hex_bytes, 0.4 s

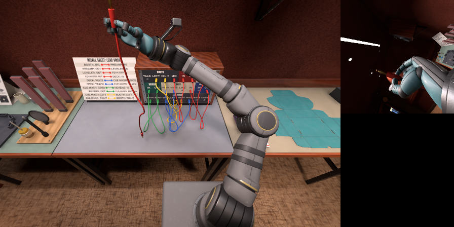R -129 86 337, -34 -60 -73, -90 0 43, 3, tips 15 28 90, 16 47 92, 5 38 53. Base. Head 0 49. Camera 710, 0 75 66, 100 0 0

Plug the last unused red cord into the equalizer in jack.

800800800800800800FFF7F3808802800800800800800800800800800800800
